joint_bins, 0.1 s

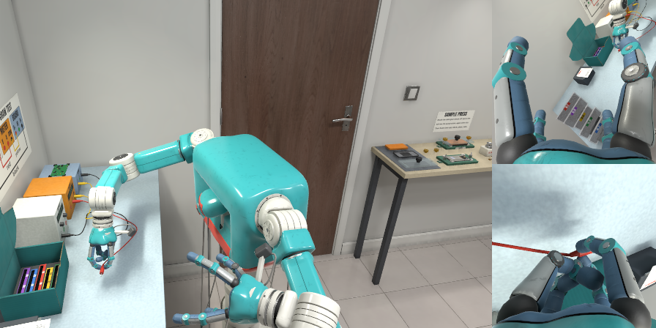R joints 69 33 -57 97 71 -81 47, 482 -35 71, 15 31 -94, 88 39 27, 0, tips 0 19 95, 12 0 120, 0 14 120, 20 0 70. L joints 11 62 56 102 -55 90 -109, 341 473 395, 58 -80 -15, -79 -60 13, 126, tips 0 73 123, 73 0 123, 0 -73 123, -73 0 123. Torso joints 401. Base. Camera 513 950 914, -41 -78 -46, -89 45 4

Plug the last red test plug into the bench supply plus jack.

124 137 128 144 120 121 153 1 128 128 128 128 128 128 128 128 128 128 128 128 128 128 128 128 128 128 128 255 128 128 128 128 128 128 128 128 128 128 128 128 128 128 128 128
